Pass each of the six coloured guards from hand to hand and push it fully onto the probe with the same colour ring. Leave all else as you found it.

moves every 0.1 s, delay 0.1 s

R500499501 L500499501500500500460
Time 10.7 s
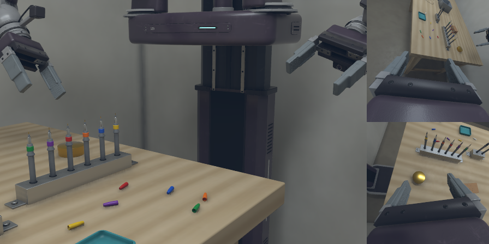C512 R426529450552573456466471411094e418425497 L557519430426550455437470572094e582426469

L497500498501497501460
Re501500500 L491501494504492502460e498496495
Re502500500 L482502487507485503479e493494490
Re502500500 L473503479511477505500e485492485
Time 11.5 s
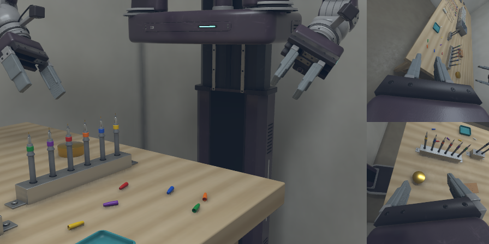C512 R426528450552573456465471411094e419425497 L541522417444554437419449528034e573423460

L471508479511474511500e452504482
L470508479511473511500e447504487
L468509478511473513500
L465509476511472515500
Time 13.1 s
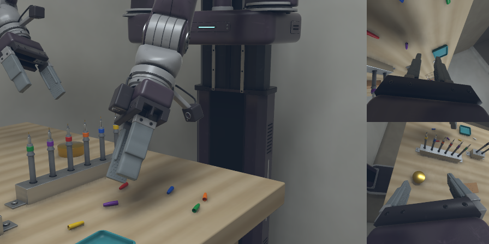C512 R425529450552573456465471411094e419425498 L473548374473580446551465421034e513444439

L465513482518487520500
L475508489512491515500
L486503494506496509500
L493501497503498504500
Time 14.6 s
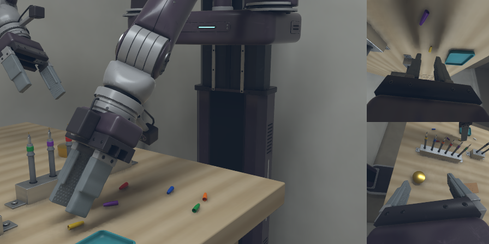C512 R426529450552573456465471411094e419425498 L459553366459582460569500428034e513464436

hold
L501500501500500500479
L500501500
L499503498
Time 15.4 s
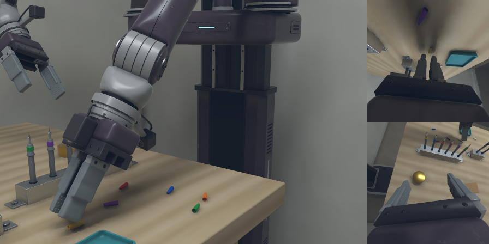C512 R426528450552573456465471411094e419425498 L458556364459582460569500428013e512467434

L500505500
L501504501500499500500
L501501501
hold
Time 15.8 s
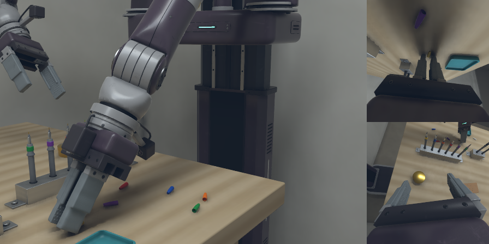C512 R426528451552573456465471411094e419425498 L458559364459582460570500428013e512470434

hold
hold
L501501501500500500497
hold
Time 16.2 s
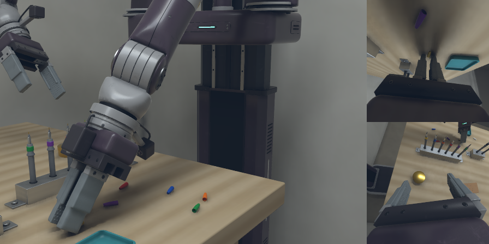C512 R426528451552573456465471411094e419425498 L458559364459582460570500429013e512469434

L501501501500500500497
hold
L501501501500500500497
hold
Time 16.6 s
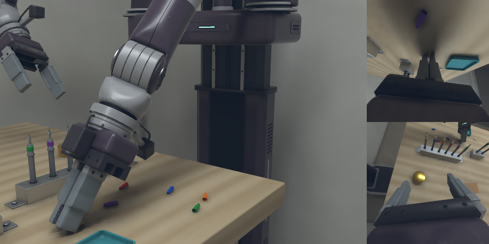C512 R426528451552573456465471411094e419425498 L458559364459582460570500429006e512470434

hold
L501501501500500500508
hold
hold
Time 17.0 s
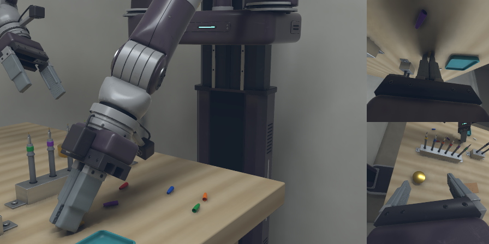C512 R426528451552573456465471411094e419425498 L458559364459582460570500429006e512470434

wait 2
R504499497499502500460 L501497501501500500506
R508498493498504500460 L501491502501499501500
R513497487496508499460 L501482507504496502500
R518495482495511498466 L502476514508491502500
R522494477493514498500 L503473523513486503500
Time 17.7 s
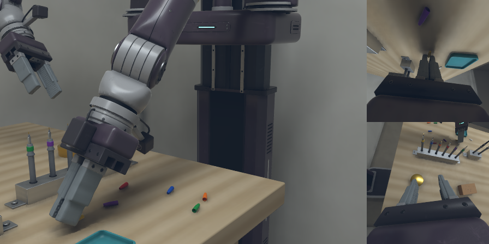C512 R428528447550572451460469414042e421424497 L458555365459582461572503431006e512466434

R525494474492516497500 L503472531518481504500
R526493472492517497500 L503472535521478505500
R525493472491517497500 L503472536522477505500
R525494473491516496500 L503473536522477506500
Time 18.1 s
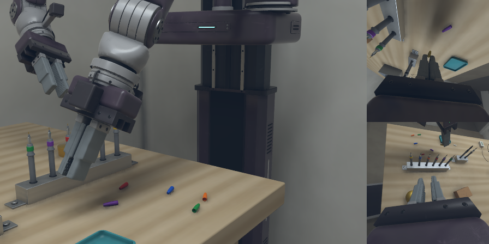C512 R438526436540564435441463428020e429423492 L459544376462588470586521454006e511448436

R524494474491516496500 L502473536522477506500
R522493476491515496500 L502474535521478505500
R520493478491513496500 L502473534521479505500
R518495481492511497500 L501474534520479505500
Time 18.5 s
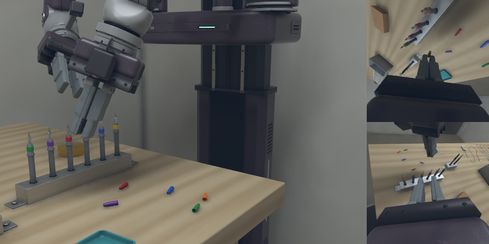C512 R448524425527553420425460447020e440426486 L460533391462591485592537493006e512433440

R516495484493510497500 L501475533520480505500
R512495489495507497500 L501480526516484504500
R508496493496505498500 L500486517511490503500
R505498496e510507510 L499492510506495502500e501496501
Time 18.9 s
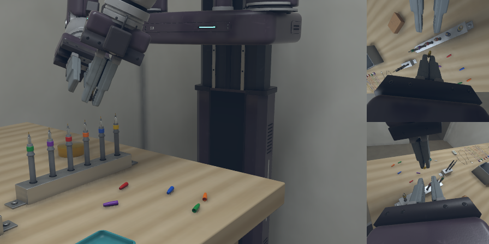C512 R455522418518544412417459462020e450430488 L460524403458591497587541528006e514423444

Re506505509 L500496505503497501500e500496499
Le500498498
hold
hold
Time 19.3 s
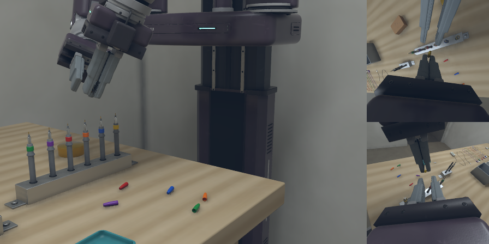C512 R456521416517543411416459465020e453432491 L460522406456590500584541535006e515421445

hold
hold
L500499501
hold
hold
R501498502 L500499501
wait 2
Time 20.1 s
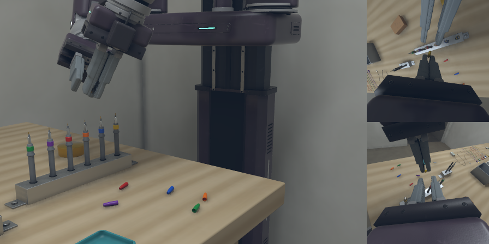C512 R456521417517543411416459465020e453432491 L460522406456590500584541535006e515421445

hold
R501500499 L500499501
R503500496
R504500494e505505501 Le499500499
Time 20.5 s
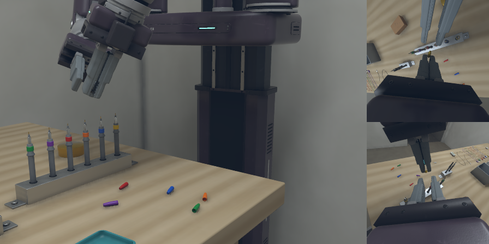C512 R456522416517543411416459465020e453432491 L460522406456590500584541535006e515421445

R505500492e506506502 Le499499499
R505499492e506505501 Le499499499
R504498494
R503499496
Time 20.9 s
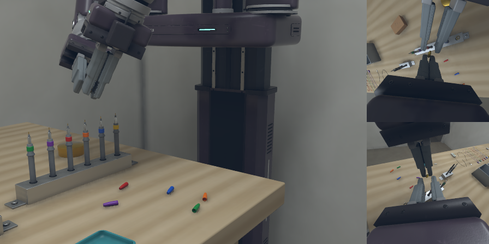C512 R458522413517543411416459465020e455434491 L460522406456590500584541535006e514421444

R502499498
R501499499
hold
hold
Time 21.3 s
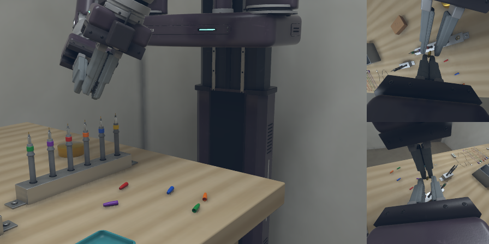C512 R458522411517543411416459465020e456434491 L460522406456590500584541535006e514421444

R501499501499501500480
hold
R500499501500500500500
hold
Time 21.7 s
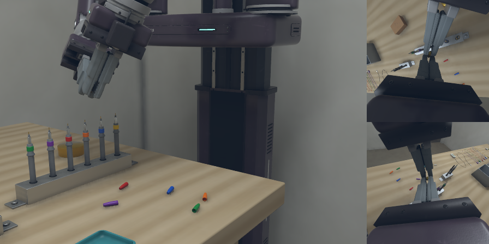C512 R459522411516542411416459466006e456434491 L460522406456590500584541535006e514421444

hold
hold
L500499501500500500528
hold
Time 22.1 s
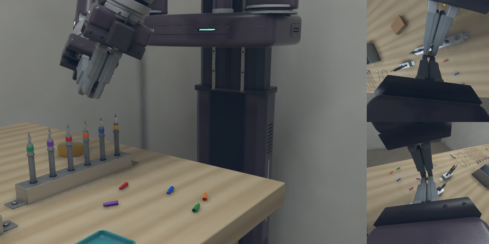C512 R458522411516542411416459465006e456434491 L460522406456590500584541535007e514421444

hold
hold
R501499502 L501499500
R500499503 L503498498
R500500504503499497500 L506498495499501500500
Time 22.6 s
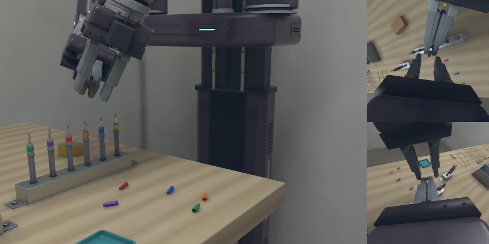C512 R459522412516542411416459465006e456434491 L460522405456590500584541535034e514421444

R502501506507498493500 L510499491497502499500
R504502508513498489500 L515504487495504497500
R506504509519497485500 L521510484491506495500
R506504510523497485500 L525517482488509493500
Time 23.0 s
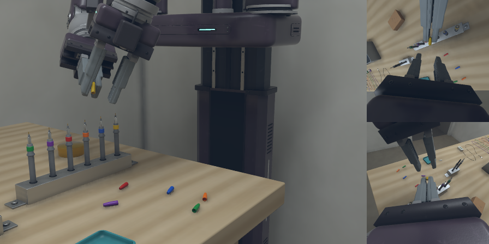C512 R459523414524551418413474459006e455431491 L465523401459591498587540529034e516421443

R506504511526498488500 L528522481485511491500
R506505512526500493500e501485494 L530525481483512490500e501506496
R505505513525501498500 L531525481482512490500
R504503513523503503500 L532525481482513490500
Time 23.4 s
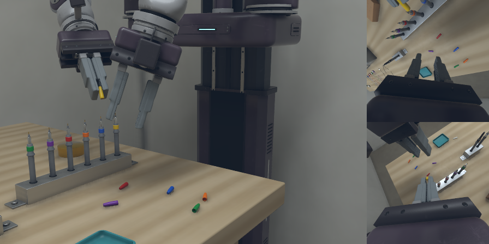C512 R462525418534573440411504454006e453425488 L476533392469594483594533507034e517425440

R504504513522504507500 L531525481482513490500e509523501
R503504513519505509500 L531525481482512490500
R503503513515506510500 L530524481482512491500
R504503513512506510500 L529523482483512491500
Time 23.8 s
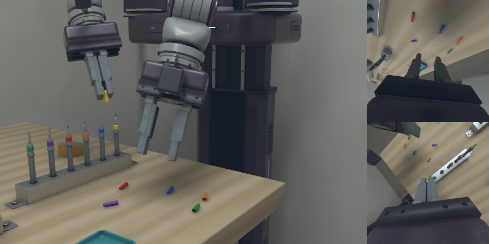C512 R463527423523590462408508462006e457417483 L489544383477591465597518483034e521433440

R506503514509505509500 L526520484485511492500
R505503513506504507500 L521516488488508493500
R504502509504503504500 L514510493491505495500
R502501506502502502500 L508505497494503497500
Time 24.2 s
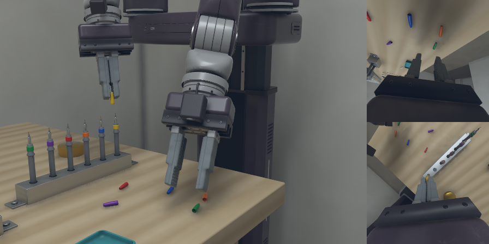C512 R465528428510595472405501469006e463414480 L499552377481585452594503467034e526445441

R501500505501501501500 L503501499
hold
hold
hold
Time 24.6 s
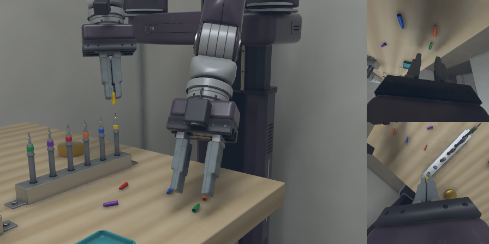C512 R465528429509596473405500470006e464413480 L500553376481584449594500465034e527447441

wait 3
R500501501
R500503501
R501506501
R501508501
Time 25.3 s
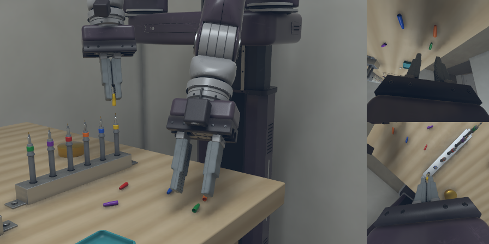C512 R465529429509596473405500470006e464414480 L500553376481584449594500465034e527447441

R501508501
R500507501
R500507502
R500507501
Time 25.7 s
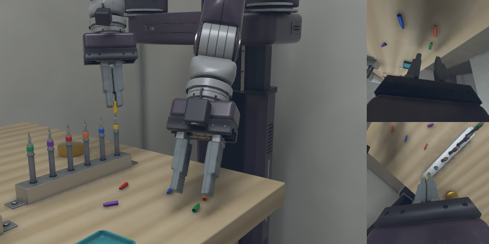C512 R466533429509596473405500470006e464417478 L500553376481584449594500465034e527447441

R500506501
R500507501
R500508501
R500507501
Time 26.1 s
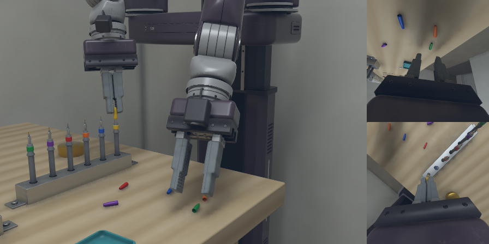C512 R466535428509596473405500470006e464419477 L500553376481584449594500465034e527447441

R500509502
R500510502
R500509501
R500507501
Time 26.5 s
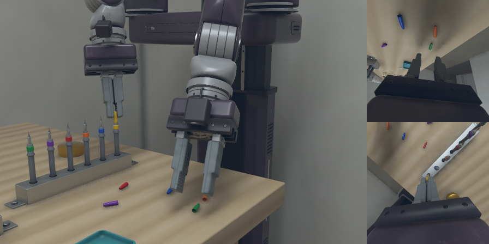C512 R466537428509596472405500470006e464421477 L500553376481584449594500465034e526447441

hold
hold
hold
R500502501
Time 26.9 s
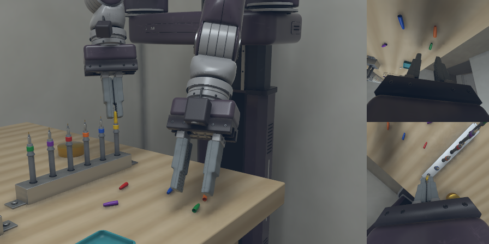C512 R466537428509596472405500470006e464421477 L500552376481584449594500465034e526447441

R500499501
R500498501
hold
hold
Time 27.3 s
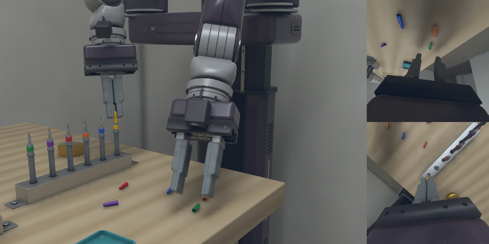C512 R466537428509596473405500470006e464420477 L500553376481584449594500465034e527447441

hold
hold
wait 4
R499497501
hold
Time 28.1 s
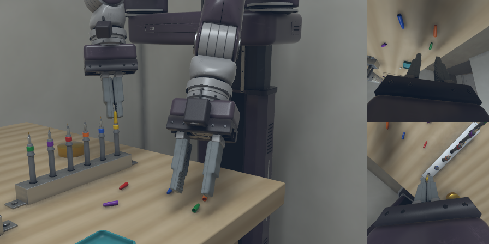C512 R466537428509596473405500470006e464420476 L500553376481584449594500465034e527447441

hold
hold
R499502501 L500502501500500500479
R499505501 L501506501
R499505501 L501509500
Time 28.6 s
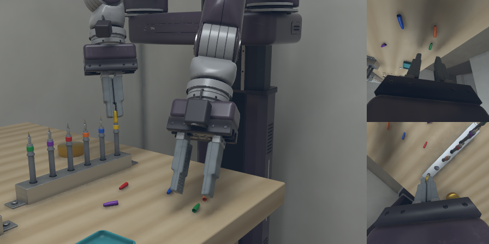C512 R466537428509596473405500470006e464420477 L500553376481584449594500465020e527447441

R499504501500500501511 L501511500500499500500
R499503501 L501510500
R500501501 L500507500
R500497502 L500504501
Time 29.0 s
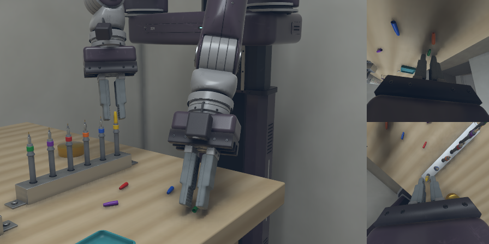C512 R465538428508596473405500470017e464421476 L500558375482584449594500466013e526451440

R500494503500500500500 L500502502
R500489503
R500483502
R500481501
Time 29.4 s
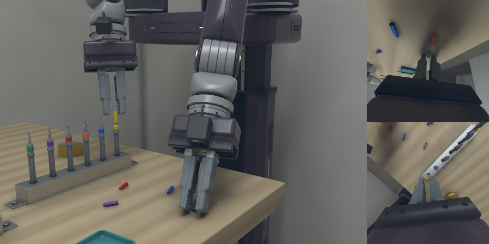C512 R466535428508596473405500470017e464419477 L500559376482584449594500466013e526452440

R500483501
R500490501
R500496501
hold
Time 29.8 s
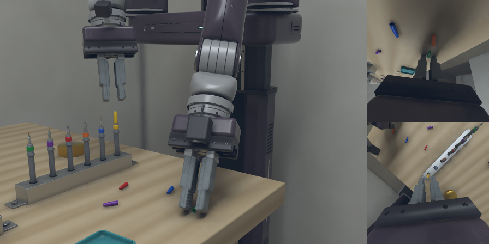C512 R466529428508596473405500470017e464414479 L500559376482584449594500466013e526452440

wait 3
R499500501
R499501501
hold
hold
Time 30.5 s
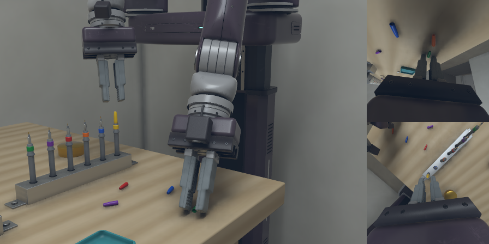C512 R465530428508596473405500470017e464414479 L500559376482584449594500466013e526452440

hold
L500500502500500500497
hold
L500500501500500500497
hold
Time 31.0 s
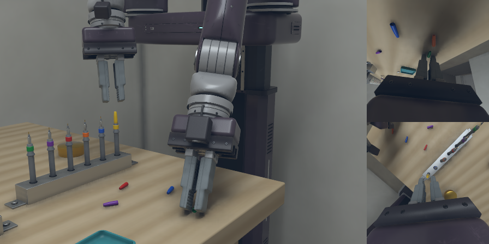C512 R465530428508596473405500470017e464414479 L500559376482584449594500466007e526452440

L501500501500500500497
R500499501
hold
L500500501500500500508
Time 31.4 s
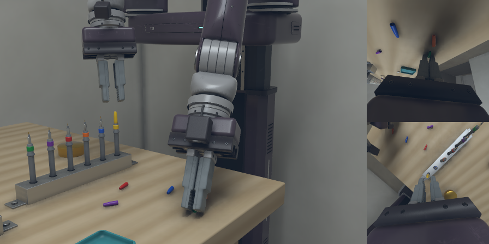C512 R465529428508596473405500470017e464414479 L500559376481584449594500466006e526452440

hold
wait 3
R500497500499499499503 L500497501500500500506
R500494498497498499500 L500492502
R500490495494497498500 L496484504502498501500
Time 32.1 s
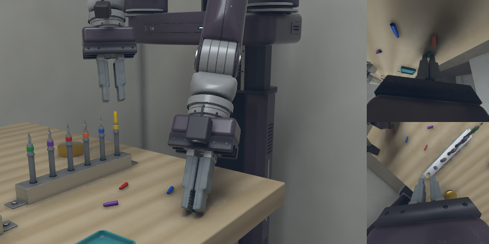C512 R466529428509596472405500469017e464414479 L500559376481584449594500466006e526452440

R501487493491496498500 L492478509506495503500
R501487493489495498500 L485474514510491505500
R500488492487495498500 L479472519514489506500
R499490491485495498500 L475471522516487507500
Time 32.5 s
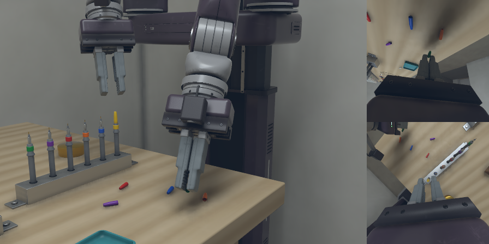C512 R466525425513592463407499464020e463413484 L497551379481587454596507473006e524443440

R500492491483495498500 L474471524517486507500
R500494491481496499500 L474472525518486508500
R500496491480496500500 L473472525518485508500
R501498491478496500500e500532525 L473470526519485508500
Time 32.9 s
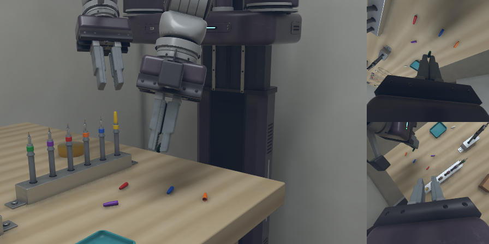C512 R466521420518580443409492459020e462421496 L486539388479593471598521495006e517426436

R501499491477496500500e499531516 L472469527519485508500
R500501491476497500500e497530509 L472470525518485508500e496483507
R499501492476498501500e496528500 L474473522517487508500e497487505
R499501495481499501500e496521495 L481480516513490506500e498492503
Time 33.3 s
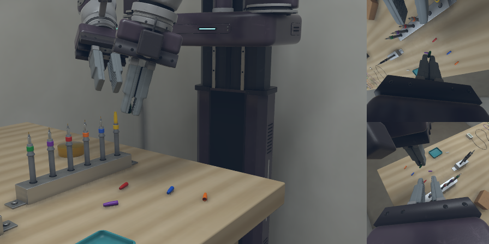C512 R466521416522558422411478459020e462433504 L475527399472596490593529523006e514416438

R500502498488499501500e497515494 L489488510508494504500e500497502
R501501499493499500500 L495493506504497502500e500499501
Re498503495 L498496503e500500500
Le499501499
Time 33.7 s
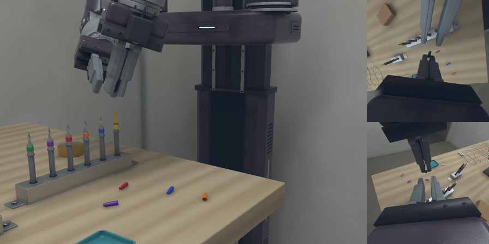C512 R466522414523542412412469463020e461440502 L469521404467594500588531536006e514413440

hold
hold
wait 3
R501499500
R501499497e500500495
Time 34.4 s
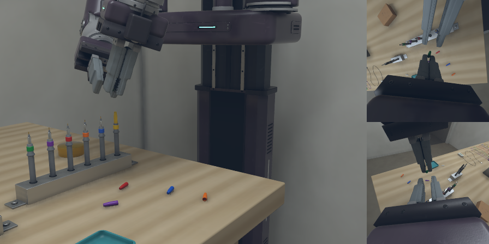C512 R466522414523541412412469463020e461439501 L469521404467594500588531536006e513413440

R502499494e500499491 Le499500500
R503499493e501500491
R504499493e501500491 Le500501501
R503498494e501500493
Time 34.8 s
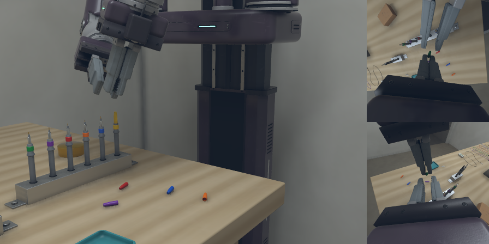C512 R466522411523541412412470463020e461439499 L469521403467594500588531536006e513413440

R503498496e501500494 L500499502
Re500498494 Le499500500
R501499500
hold
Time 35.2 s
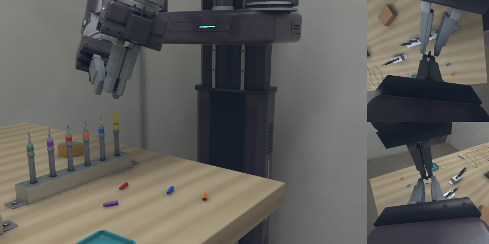C512 R468521409523541412412470463020e461439496 L469521404467594500588531536006e513413440

hold
R500499501500500500480
hold
hold
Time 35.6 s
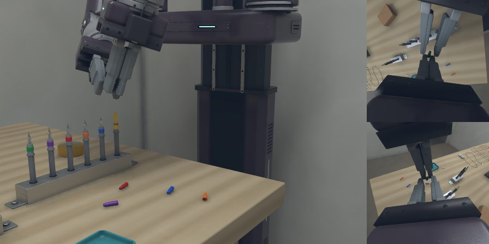C512 R468521409523541412412470463015e461439496 L469521404467594500588531536006e513413440

hold
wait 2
L500499501500500500528
hold
hold
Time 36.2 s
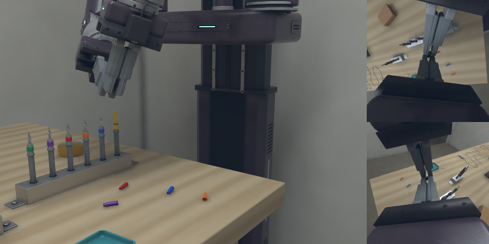C512 R467521409523541412412470463006e461439496 L469521404467594500588531536010e513413440

hold
R500499502 L501499500
R499499503 L502498498
R497499502501499497500 L505497496
